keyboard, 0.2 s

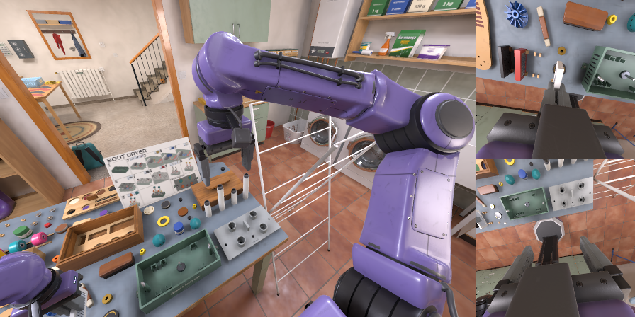R -25 250 291, 0 100 0, 86 0 51, 94. L -432 576 120, -1 100 0, 85 1 52, 9. Base. Camera 744, 0 59 80, 100 0 0

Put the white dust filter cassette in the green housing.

L> d35 r2 w27 x9
